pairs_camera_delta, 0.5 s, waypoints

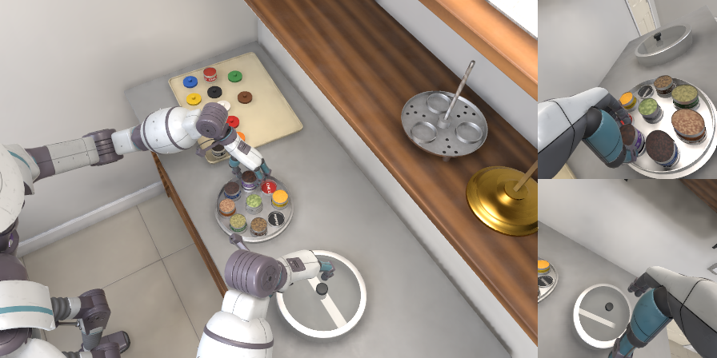R 66 249 1127, 0 54 84, 92 -34 21, 119, tips 21 -14 152, 30 130 154, 6 130 155. L -68 -6 1542, 0 54 84, -94 -29 18, 44, tips 21 -26 153, 30 -90 154, 5 -90 155. Base. Camera 1353, 0 -54 -84

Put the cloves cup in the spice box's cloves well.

R: position x=+0 y=+0 z=+0 | L: position x=+1 y=+9 z=+13 rotation rx=+0.1 ry=+0.1 rz=-0.1 grip=-15 thumb thumb_x=+1 thumb_y=-5 thumb_z=-1 index index_x=+0 index_y=+3 index_z=-1 middle middle_x=+0 middle_y=+2 middle_z=-1 | base forward=+0 left=+0 turn_left=+0.0
